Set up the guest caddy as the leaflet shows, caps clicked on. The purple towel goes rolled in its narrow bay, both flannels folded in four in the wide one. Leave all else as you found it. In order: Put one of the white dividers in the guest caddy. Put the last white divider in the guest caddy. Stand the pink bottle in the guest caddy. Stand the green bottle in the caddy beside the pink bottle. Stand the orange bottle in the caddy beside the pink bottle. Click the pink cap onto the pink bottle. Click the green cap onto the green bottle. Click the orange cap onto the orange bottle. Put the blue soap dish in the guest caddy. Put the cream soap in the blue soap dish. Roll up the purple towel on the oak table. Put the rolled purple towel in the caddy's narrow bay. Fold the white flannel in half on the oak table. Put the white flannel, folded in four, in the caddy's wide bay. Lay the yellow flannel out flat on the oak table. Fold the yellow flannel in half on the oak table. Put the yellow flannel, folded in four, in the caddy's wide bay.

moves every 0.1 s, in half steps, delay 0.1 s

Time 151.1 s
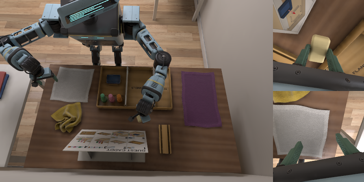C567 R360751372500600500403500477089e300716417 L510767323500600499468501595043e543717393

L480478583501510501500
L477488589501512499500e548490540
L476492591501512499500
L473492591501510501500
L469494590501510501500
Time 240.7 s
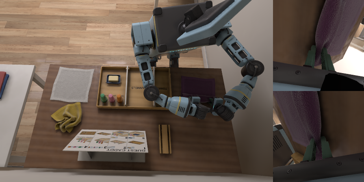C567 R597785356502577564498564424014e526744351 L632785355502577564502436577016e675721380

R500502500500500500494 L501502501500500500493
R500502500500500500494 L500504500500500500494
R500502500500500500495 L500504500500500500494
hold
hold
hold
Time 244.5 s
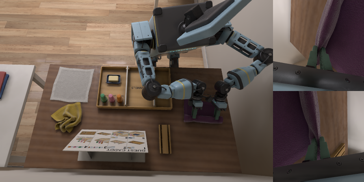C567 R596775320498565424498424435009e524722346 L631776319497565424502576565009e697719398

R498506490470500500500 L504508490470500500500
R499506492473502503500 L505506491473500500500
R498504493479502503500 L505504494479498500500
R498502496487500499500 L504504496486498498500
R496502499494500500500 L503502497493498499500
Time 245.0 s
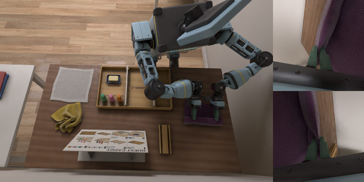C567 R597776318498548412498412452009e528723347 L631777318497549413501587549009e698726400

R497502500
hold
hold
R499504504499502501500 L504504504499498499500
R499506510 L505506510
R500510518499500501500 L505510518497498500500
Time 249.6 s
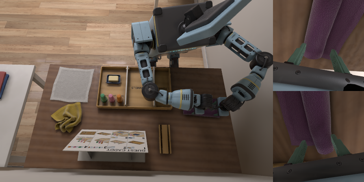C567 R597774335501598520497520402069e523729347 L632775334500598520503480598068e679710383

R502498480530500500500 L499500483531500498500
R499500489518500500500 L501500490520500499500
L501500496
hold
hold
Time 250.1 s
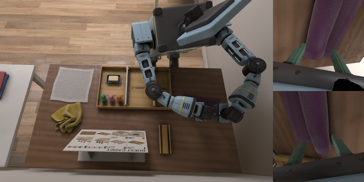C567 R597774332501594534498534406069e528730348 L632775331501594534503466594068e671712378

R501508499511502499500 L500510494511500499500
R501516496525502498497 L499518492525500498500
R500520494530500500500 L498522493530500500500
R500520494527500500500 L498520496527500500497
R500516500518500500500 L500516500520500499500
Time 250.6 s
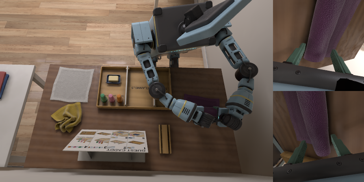C567 R597778331502585553497553415066e536732351 L632779330501585552503448585066e658719372

R500514503511500499500 L500514503511500499500
R501514501506500500500 L500512503506500500500
R501512501506500500490 L501512501504500498490
R500510503 L500510500504500498500
R499508501500500500487 L500508503503500500491
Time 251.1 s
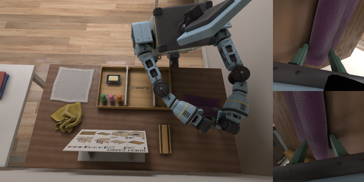C567 R597782332502581559498559419056e540734353 L632782330502581559502441581055e652723371

R499506501 L500508506500500500500
R500506506500500500490 L500506506499500499492
R500506506500500500490 L500506503
R499506501500500500493 L500506500500500500490
R500506500 L500506500500500500490
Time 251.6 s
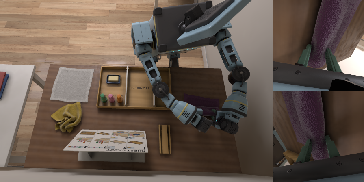C567 R596783333502581559498559419034e539735352 L632784331502581559502441581028e654724371

R500506503500500500490 L500504503500500500497
R500506506 L500504506
R500506506500500500496 L500504506499500501494
R501506508 L500504506
R501508508500500500494 L502504504500500500496e506494500
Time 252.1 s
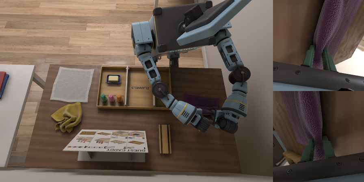C567 R597784334502581559498559419023e538736352 L632785332502581558503442581022e656724372

R500508506e494500498 L500504506
R500508506500500500493 L500504506500500500493
R499510507 L502504504
R499510507 L502506504
R499510504
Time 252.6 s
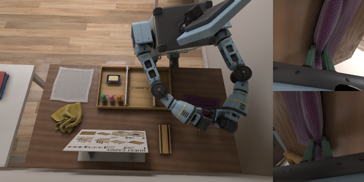C567 R597784335502581559498559419017e536736352 L631785333501581558503442581018e657723372

hold
R499510501499500501508 L503504503501500499507
hold
L501506501
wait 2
R500510503501500501490 L503504500500500500490
hold
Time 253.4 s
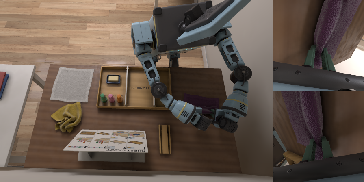C567 R597784335502581559498559419017e537736352 L632785334502581559503441581018e657723372

R499510501499500501493 L501506501499500499493
R499508501499500501493 L501506501499500499493
R499508501500500500494 L503506500500500500493
hold
hold
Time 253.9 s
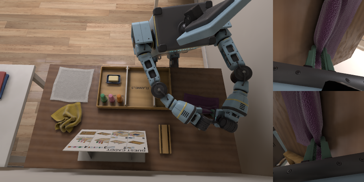C567 R597784336502581559498559419013e537736352 L631785334501581559503441581015e657723372

R499508501499500501500
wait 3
R499502499494500500500 L503500497496500499500
R498496496489500501500 L504494493491500498500
R501486490482500503500 L503484487484500500500
R500478484475500502500 L503476481479500500500
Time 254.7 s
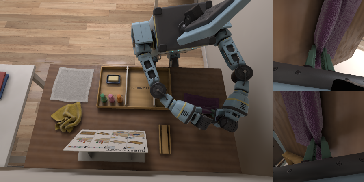C567 R597783335502584554497554416013e534735351 L632784333502583555503445583015e660721373

R500478482472498502500 L504476480475498502500
R502482483470500500500 L503480481473500500500
R502486486470500500500 L505486483473500500500
R500488484470500500500 L503488481473500500500
R500490484469500502500 L503490481472500502500
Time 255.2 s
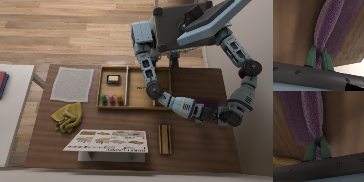C567 R597778331501595532497532405012e529731348 L632779328501593536503464593014e668715376

R500492484469500502500 L505492483470500500500e535476521
R500494484470500500500 L506492484472500499500
R500494484470498500500 L505492483473500500500
R500496484470500503500e491480495 L505496483472498502500
R500496484469500502500 L505496483470498500500
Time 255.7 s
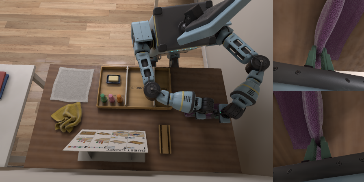C567 R598776326501600501497501400012e524726347 L633776323500600508503492600014e678710382

R500496484469500502500 L506496484470500500500
R500494484469500502500 L505494483470500500500
R500498484469500502500 L506498481472500499500e522492517
R500500484469500502500 L506498481472500499500e521490519
R499498483470500503500 L506498484472498499500
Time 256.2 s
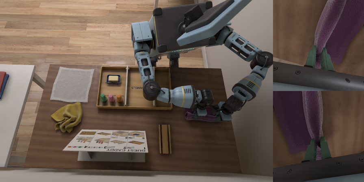C567 R599775322500597474497474403012e523724346 L633775319499599484503516599014e684709386

R499496483469500502500 L507496483470498500500
R501504487470500500500 L506504484472500499500
R500500484469500502500 L507502483472500499500
R499502486469500502500 L508502485472498499500
R499502486469500502500 L508502485470498500500
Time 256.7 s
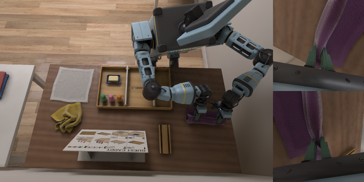C567 R599774318499585448497448415012e523722346 L634775315498591458503542591014e689709391

R499502489470500503500 L508502485472500499500
R499502489470500503500e511494502 L509504487472500499500
R498504490469502502500 L508504488470498500500
R498504490469502502500 L508504491470498500500
R498506493469500502500 L508506491470498498500
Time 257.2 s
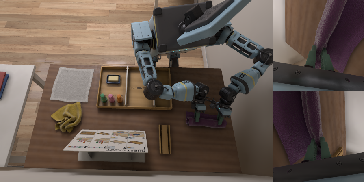C567 R600775314499564424498424436011e527722347 L634775312497575434502566575013e695716396

R498506496469500502500 L509508492472498499500
R498506496469502502500 L508508494472498499500
R498506496472502502500 L507506495474498499500
R497506497479502503500 L508504497480498498500
R496504499486502501500 L507504498487498499500
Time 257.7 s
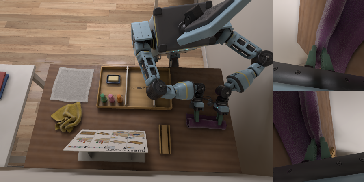C567 R601776313498542409499409458011e532725348 L634777311497557418502582557013e697724399

R496502499 L505502497493498499500e501504501
Re507494501
hold
hold
hold
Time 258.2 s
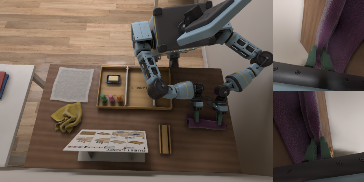C567 R601776313498538407498407462011e533725349 L634777311496553415502585553013e697725399

hold
R496504504 L507502504
R496506510503502503500 L506506511
R498510520506502502500 L507510519
R499514528507502501500 L507512528
R499516534510502501500 L506514532501498499500
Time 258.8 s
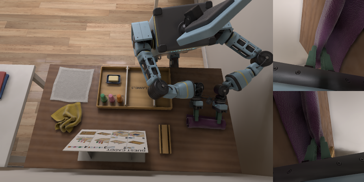C567 R601778316498540409499409460011e533726349 L634778314496553415502585553013e698725400

R499516537516502500500 L505516534504498498500
R500514540516502500500 L506514535506498500500
R498512541514500502500 L506510535508498499500
R498508541513500501500 L507508538508498499500e508492512
R498504538513502501500 L507506538507498498500e509494514
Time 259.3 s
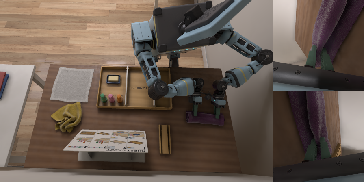C567 R601781328499552415498415448011e533729349 L635781325496557418502582557013e702726405

R498504541510502501500 L507506538507498498500e509496514
R498504541507502501500 L507506538e511498515
R500502540507502501500 L508504536504498498500
R499502537 L508504534504498498500
R497502527504502501500e510500504 L507504525504498498500
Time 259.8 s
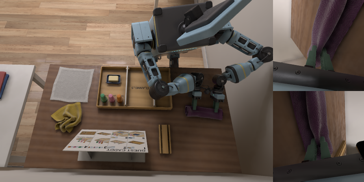C567 R601782338498557418498418443011e536731350 L635781336497560420502580560013e704726410

R498502517 L505504515
R498502509503500503500 L505504507
hold
hold
R499498499501502501515 L506502500501498499513
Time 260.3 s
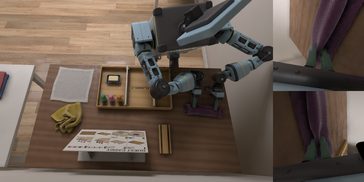C567 R601782341499558419498419442011e536730351 L635782338497561421502579561013e705726411

R499496499 L505498497
R499496499e503490500 L505496497
R499496499e501484499 L501496499
Re503488500
hold
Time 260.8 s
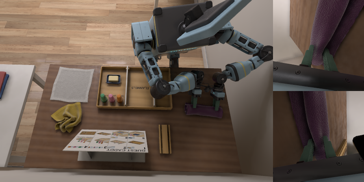C567 R601781340498559419498419441026e537728350 L636781337498561421502579561026e705725411

hold
R500496503503500500508 L500496503503500500508
R500490506506500500500e501480499 L500492506507500501500
R499484510511500499500e504464498 L501484511511500499500
R498480517516500500510e500456497 L500480516517500499522
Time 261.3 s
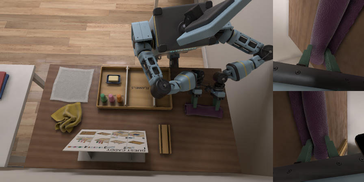C567 R601779342498563422498422437034e537724350 L636779339498565424502576565034e705723411

R493476517518500500500e493454496 L498478514521500500500
R488474513521500500500e480454493 L496478510524500500500
R479476508523502499500e468466491 L495484503527500500500
R473476506523502499500 L494488498530500500500
R472476505523500499500 L493490493530500500500
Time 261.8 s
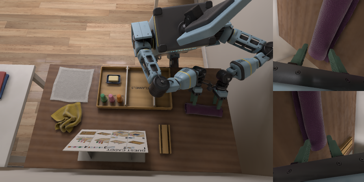C567 R598773345498575434498434425044e533714348 L635774341498579439503561579056e704716409

R469474505521500500500 L493490493530498500500
R469476505521500500500 L493490496530500500500
R469476505521500500500 L493488496531500501514e477470472
R468476506521500500500 L491492495530500500500
R464476508521500500500 L487494494531500498500
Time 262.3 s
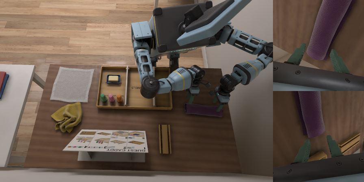C567 R588765347499588453498453412044e517711346 L633772339499594467503533594070e697707400

R457476510521502500500 L484498494531500498500
R451476513523502499500 L481500491530500500500
R446478516523500499500 L480504490530500500500
R442478518521500500500 L478506489530500500500
R442478518521500500500 L477506487530500500500
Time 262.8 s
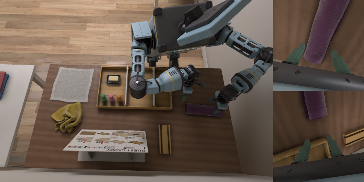C567 R576759350500595470497470405044e504711345 L629772337500600493503507600070e689706391

R442478518521500500500e434492511 L478506489530500500500
R442478518521500500500 L477504490530500500500
R443474519521500500500 L475504489528500498500
R443476519521502500500 L475504489528500498500
R449480516520502502500 L480502490525500498500
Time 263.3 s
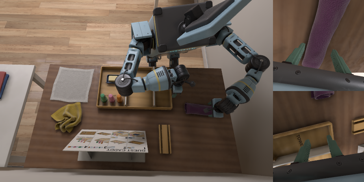C567 R558752355500600492497492400044e483710349 L622773333501597524503476597070e671710378

R461484511516500500500 L485502492518500500500
R478490507510500501500 L491502495513500501500
R490496505
hold
R500500500500500500500 L500500500
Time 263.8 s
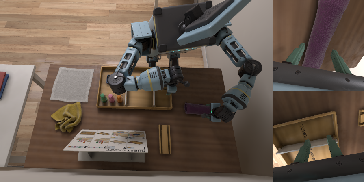C567 R552750357500600500497500400044e477710351 L619774332501594534503466594070e665713375

hold
R499500499 L500500500500500500516
R490500499 L501502501e500494500
R480498498 L502504504499500499500
R466498496 L501506508497500500500
R451496494 L502510513497500500500
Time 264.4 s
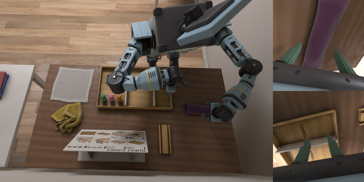C567 R549749357500600500497500400044e473711353 L619774333501594534503466594086e666712375

R442496494 L501512514497500500500
R439496494 L501514514497500500500
R442496494 L501516511497500500500
R444494493 L501518508
R444494493 L502518504
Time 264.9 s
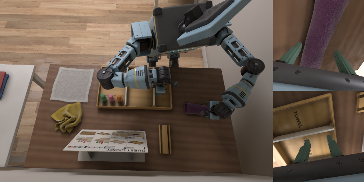C567 R534749355500600500497500400044e460712361 L620777336501595531503469595086e669713377

R447496493501500499500e453500541 L500518503
R450498493e460500539 L499518501
R453498496e464498538 L500518500
R464498498e475498528 L501514501
R479496497e485502516 L500506500
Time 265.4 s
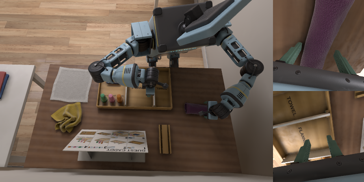C567 R520748353501600500497500400044e448713372 L620783337501595531503469595086e669716377

L500504500
hold
R500500500
hold
L500500500500500500487
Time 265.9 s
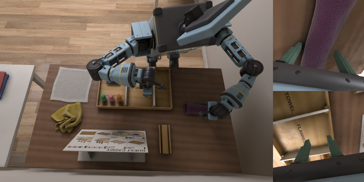C567 R517747353500600500497500400044e446713374 L620784337501595531503469595086e669716377

L500502500
L500504500500500500481
L499504499
L500504497500500500490
L500504497
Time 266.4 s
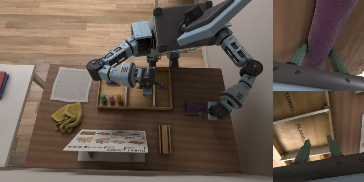C567 R517747353500600500497500400044e446713374 L620784336501595531503469595050e669717376

L500504497500500500490
L500504497
L501504499499500499490
L501504499499500499490
L500504497500500500490
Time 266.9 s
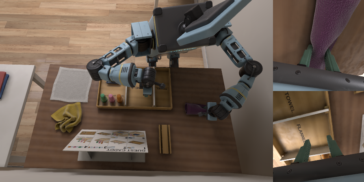C567 R517747353500600500497500400044e446713374 L620785336501595531503469595032e669717376

L500504497500500500490
L500504497500500500490
L500504497500500500493
hold
hold
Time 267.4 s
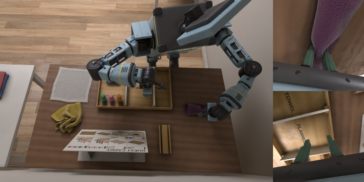C567 R517747353500600500497500400044e446713374 L620786335501595531503469595022e668717376

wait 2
L500502500500498500490
L501498501
L502486504494500500500
L500474503490500499500e518474510
R500500500 L500460503487500499500e519466512
